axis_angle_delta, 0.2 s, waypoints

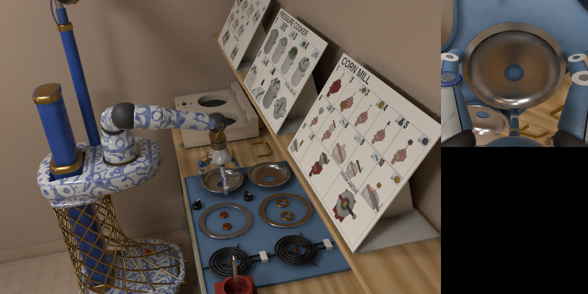R 447 -260 38, 0 1 -100, 0 100 1, 142, tips 0 -91 141, 78 45 141, -77 44 142. Base. Camera 257 -1659 1034, 12 85 -52, 98 -18 -8

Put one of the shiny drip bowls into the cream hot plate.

position: 0.1 1.3 1.2; thumb: 0.0 1.2 0.5; index: -1.8 -1.0 0.8; middle: 1.8 -1.0 0.7
base: 0.0 0.0 0.0
